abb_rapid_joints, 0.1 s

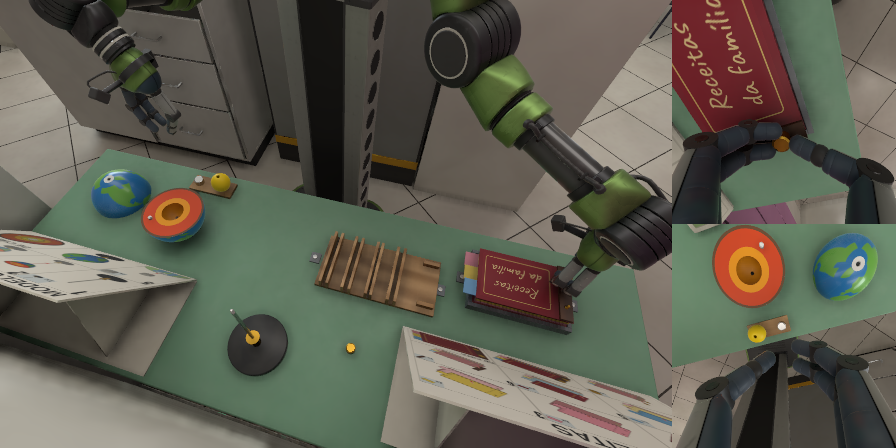R joints -2 -15 124 41 -103 103, 354 -141 193, 0 0 -100, 0 -100 0, 17, tips 0 -18 145, 12 16 146, -12 16 146. L joints 63 20 58 -36 -87 -75, 247 678 45, 6 -2 -100, -96 27 -7, 9, tips 0 13 128, 12 -10 129, -12 -14 130. Torso joints 835. Base. Camera 684 419 653, -49 -26 -83, -45 89 -1
T_ROB_R: MoveAbsJ [-1.7,-15.5,123.6,41.2,-102.8,103.2], vmax, fine, tool0;
T_ROB_R: g_MoveTo 17.3;
T_ROB_R: Set_thumb [0.0,-18.0,145.0];
T_ROB_R: Set_index [11.5,16.4,146.4];
T_ROB_R: Set_middle [-11.5,16.4,146.5];
T_ROB_L: MoveAbsJ [63.5,20.1,58.4,-35.5,-87.0,-74.6], vmax, fine, tool0;
T_ROB_L: g_MoveTo 8.8;
T_ROB_L: Set_thumb [0.0,13.5,127.7];
T_ROB_L: Set_index [11.5,-10.5,129.1];
T_ROB_L: Set_middle [-11.5,-14.5,129.9];
Set_torso [835.2];
Set_base [0.0,0.0,0.0];

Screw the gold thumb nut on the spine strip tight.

T_ROB_R: g_MoveTo 17.4;
T_ROB_R: Set_index [11.5,16.6,146.3];
T_ROB_R: Set_middle [-11.5,16.6,146.8];
T_ROB_L: MoveAbsJ [63.4,20.3,57.9,-35.5,-86.6,-74.7], vmax, fine, tool0;
T_ROB_L: g_MoveTo 15.6;
T_ROB_L: Set_thumb [0.0,17.5,127.7];
T_ROB_L: Set_index [11.5,-14.5,129.1];
T_ROB_L: Set_middle [-11.5,-19.5,129.9];
